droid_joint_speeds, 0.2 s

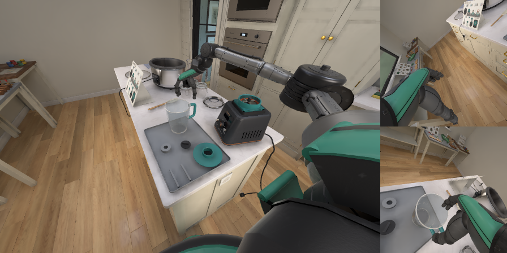R joints 93 58 -85 75 99 -63 -17, 590 -318 239, -2 -2 -100, 84 54 -3, 72, tips 15 3 124, 23 90 125, 6 90 125, -10 40 66, -21 39 60. L joints 32 79 7 112 80 -95 21, 410 406 375, 0 0 -100, -100 0 0, 96, tips 15 12 123, 21 -106 124, 4 -106 125, -13 -107 122, -28 -104 102. Torso joints 380. Base. Head -30 40. Camera 82 -43 533, 65 -38 -66, -50 -87 1

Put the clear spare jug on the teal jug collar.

[-0.28, -0.40, 0.11, -0.46, 0.23, 0.17, -0.64, 0.25, 0.000, 0.000, 0.000, 0.000, 0.000, 0.000, 0.000, 0.000, 0.000, 0.000, 0.000, 0.000, 0.000, 0.000, 0.000, -0.01, 0.00, 0.02, 0.02, 0.00, -0.01, 0.01, 0.00, 0.000, 0.000, 0.000, 0.000, 0.000, 0.000, 0.000, 0.000, 0.000, 0.000, 0.000, 0.000, 0.000, 0.000, 0.000, 0.000, 0.000, 0.000, 0.00, 0.00, 0.00]
